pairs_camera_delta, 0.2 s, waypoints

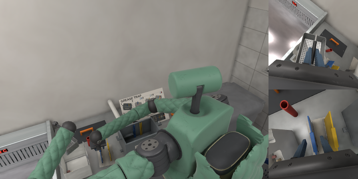R -260 442 1513, -2 59 81, 96 -20 18, 47. L -453 309 1296, -40 42 81, 64 -51 58, 12. Base. Camera 1304, -6 -82 -56

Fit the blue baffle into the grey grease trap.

R: position x=+0 y=+0 z=-1 rotation rx=+0.0 ry=+0.4 rz=+0.4 grip=-47 | L: position x=+0 y=-1 z=+0 rotation rx=+0.8 ry=-0.2 rz=+0.0 grip=-12 | base forward=+0 left=+0 turn_left=+0.0
